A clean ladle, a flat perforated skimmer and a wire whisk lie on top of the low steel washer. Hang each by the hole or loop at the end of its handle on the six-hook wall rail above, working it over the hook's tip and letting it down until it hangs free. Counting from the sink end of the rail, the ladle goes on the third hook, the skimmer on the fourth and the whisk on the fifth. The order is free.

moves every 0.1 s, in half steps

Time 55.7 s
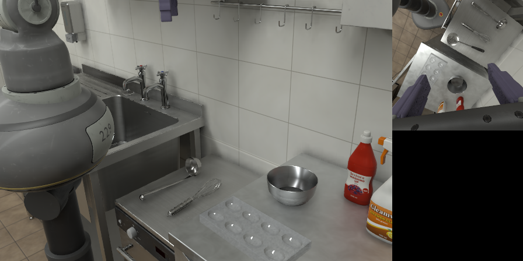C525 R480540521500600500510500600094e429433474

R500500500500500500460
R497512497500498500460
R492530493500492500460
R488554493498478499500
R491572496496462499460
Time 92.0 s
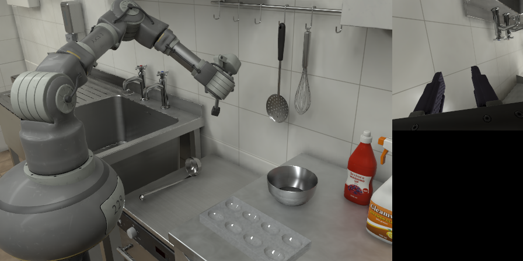C525 R511608581495531595400501495044e445541535

R406524535460428493500e481524516
R408526534461428490500e480530518
R411528532463428484500e478534519
R413528531465428480500e473536520
R416530530468428477500e479528516
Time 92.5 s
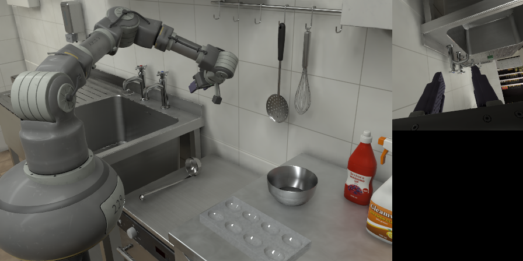C525 R493613588457557570415500447044e441547539

R418534529471430476500e481522512
R424536527474430473500
R428540526475430469500
R431544525479430466500
R436552523484430464500
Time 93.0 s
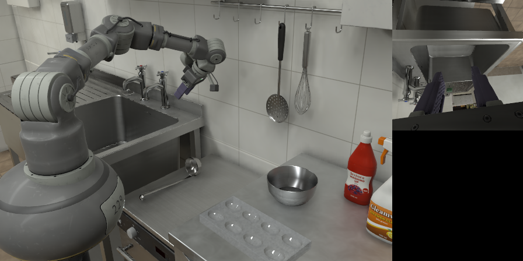C525 R479620594444575535447500415044e436553542

R441560520486430463500
R449568515491430462500
R457574512493430461500
R468580505498430461500
R479584499502430460500e432554515
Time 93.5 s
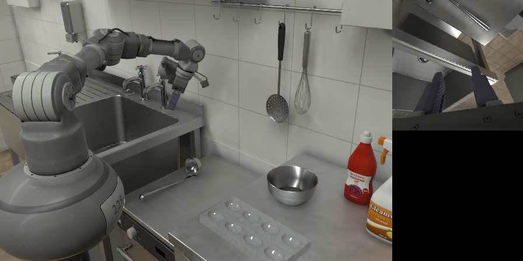C525 R467635597460592501499500400044e426563546

R490588492506430462500e425556512
R501590487508430462500
R508592484512430462500
R513598482516432463500
R517608479516440470500
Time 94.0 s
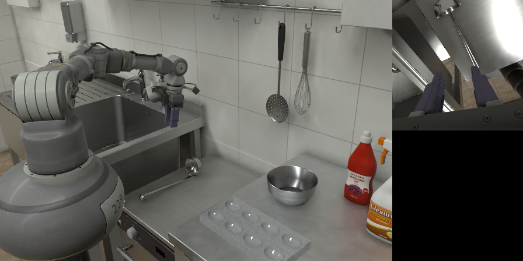C525 R467654595487599494547501412044e411574547

R517612479514452475500
R513600482510468485500
R509580486
R505548493
hold
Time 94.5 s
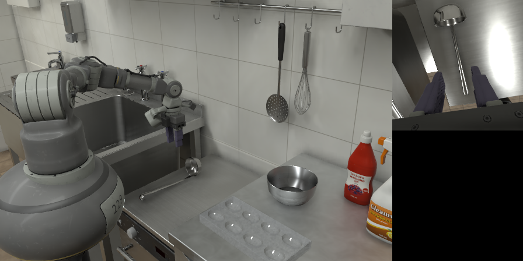C525 R469672592499600499566500425044e406583546

hold
hold
hold
R500504500e496510499
R500516500e496522499
R498534499e496540499
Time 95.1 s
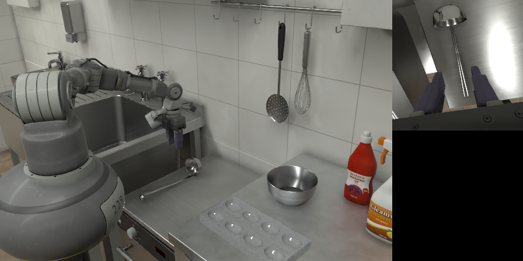C525 R470674592499600499566500425044e406585546

R498552499e500552500
R500566500e503562499
R500568500e503564499
R500562500e502560501
R500558500e500558500
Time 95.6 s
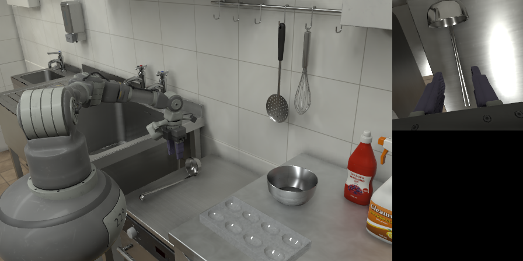C525 R469687592499600499566500425044e406597546

R500552500e497556501
R501542498e496550500
R500524500
hold
hold
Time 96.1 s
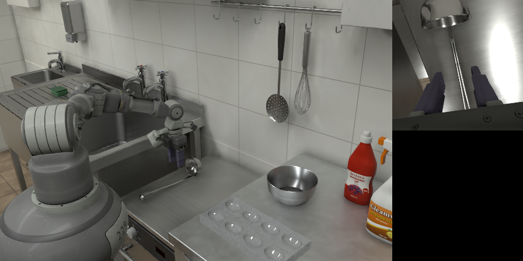C525 R469694592499600499566500425044e406605546

hold
hold
R503520503500500500491
R508540507
R512568513501498498500
R516586515
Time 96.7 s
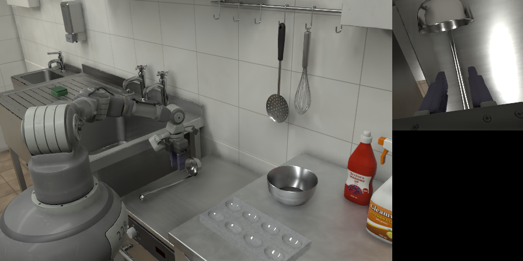C525 R471701593500600499566500425035e409609546

R513590516503496499500
R511584511503498499500
R506570507
R503554503
R501534503
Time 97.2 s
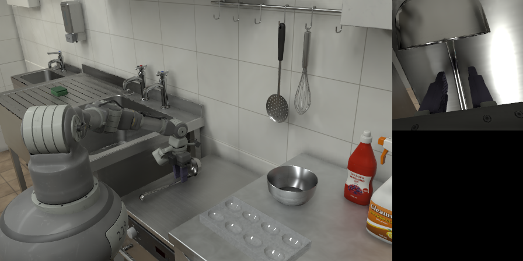C525 R472716595500600500567500426035e418619542

hold
R500504500
hold
hold
hold
R500500500500500500465
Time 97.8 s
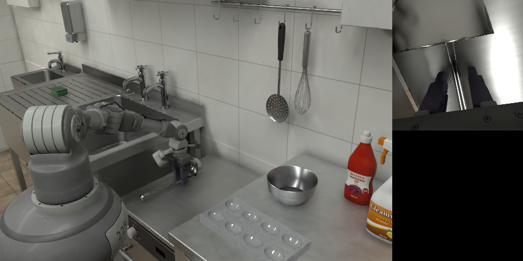C525 R472717595500600500567500426035e419620542

hold
hold
hold
hold
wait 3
R501476498
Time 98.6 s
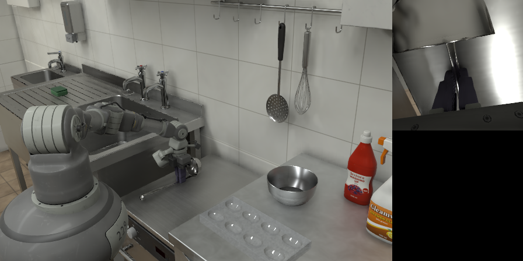C525 R472717595500600500567500426010e419621542

R502450494
R508412486499498502500
R514386473497494503500e461432519
R524370454491480512500
R530364437484466520500
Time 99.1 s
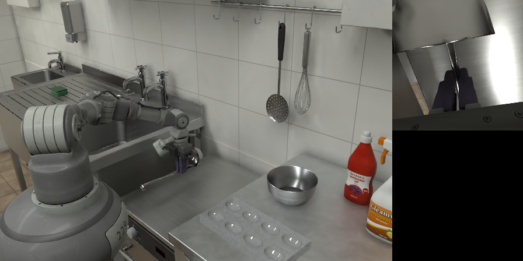C525 R475701592499600499570500428010e413610545

R535370425475452527500
R539382421469444531500
R540394417463438531500
R545400415461436530500
R549404411458436525500
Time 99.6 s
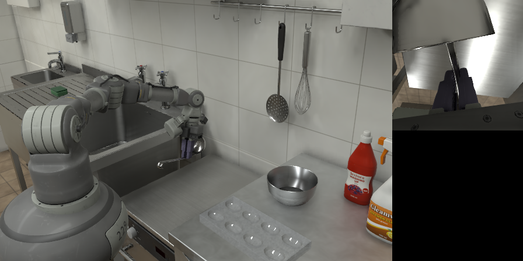C525 R482678576484596476591505459010e423599546

R553404411455436522500
R556408410453436516500
R560408409452436514500e521506495
R564408411450436509500
R567406414449436504500
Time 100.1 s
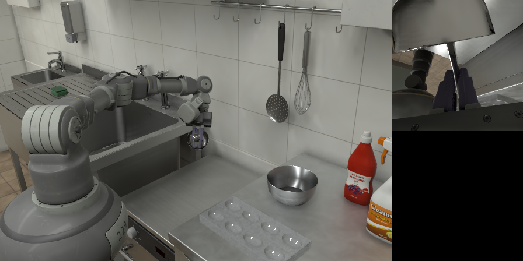C525 R493660559492581442599511500010e430597545

R570404417449436498500
R572402423451434494500
R576400430450434490500
R578396440452434486500
R580390453451434482500
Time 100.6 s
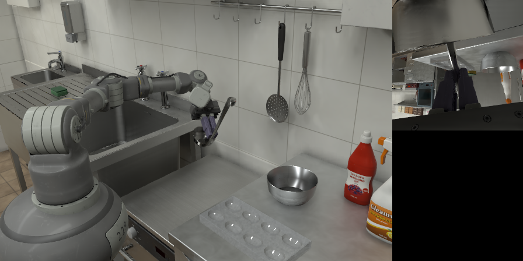C525 R508641543525558422591514540010e421599546

R580386468453434478500e431534502
R580382492457434473500
R578382515458434469500
R573384545462434464500
R567392570465434463500
